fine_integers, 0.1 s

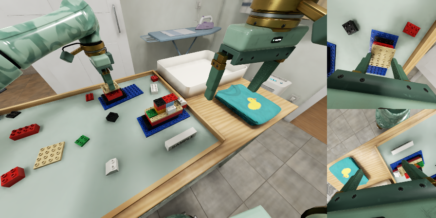R 381 -227 200, 0 0 -100, 0 100 0, 110. L 659 104 96, 0 -1 -100, 91 41 0, 57. Base. Head -14 46. Camera 219 -20 352, 67 -17 -72, -25 -97 0
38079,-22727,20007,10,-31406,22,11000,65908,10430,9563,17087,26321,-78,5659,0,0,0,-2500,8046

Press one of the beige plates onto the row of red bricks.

38081,-22746,19995,7,-31402,15,11000,65918,10401,9354,17074,26322,-64,4655,-1,-2,0,-2500,8046
